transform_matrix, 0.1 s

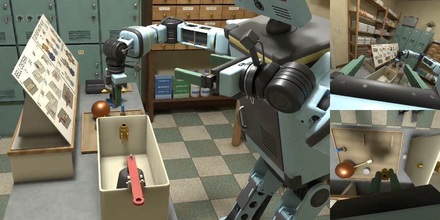R 481 -377 186, 0 0 -100, -18 98 0, 23. L 398 228 534, 51 -86 -7, -86 -51 4, 110. Base. Camera 685 921 798, -27 -86 -44, -96 28 3
right matrix: -0.984 -0.178 0.003 0.481 -0.178 0.984 -0.003 -0.377 -0.002 -0.004 -1.000 0.186; gripper: 0.023
left matrix: 0.067 -0.860 0.505 0.398 -0.043 -0.508 -0.860 0.228 0.997 0.036 -0.071 0.534; gripper: 0.110
base: 0.000 0.000 0.000

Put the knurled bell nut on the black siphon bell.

right matrix: -0.958 -0.288 0.003 0.486 -0.288 0.958 -0.003 -0.319 -0.002 -0.004 -1.000 0.210; gripper: 0.012
